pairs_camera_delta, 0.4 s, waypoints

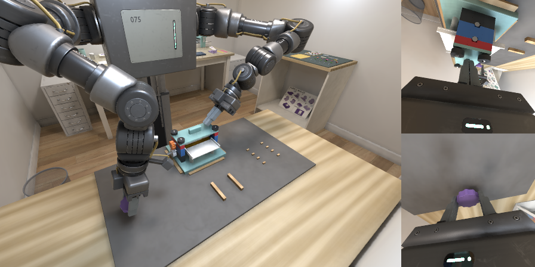R -191 187 493, -24 86 45, 54 50 -68, 46. L 24 -42 669, -64 77 7, 54 51 -67, 0. Base. Camera 497, 1 -80 -59

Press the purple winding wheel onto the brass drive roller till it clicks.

R: position x=+17 y=-44 z=+51 rotation rx=+17.9 ry=+17.1 rz=-22.1 grip=-10 | L: position x=-1 y=+0 z=-1 rotation rx=+0.0 ry=+0.1 rz=-0.1 grip=+5 | base forward=+0 left=+0 turn_left=+0.0
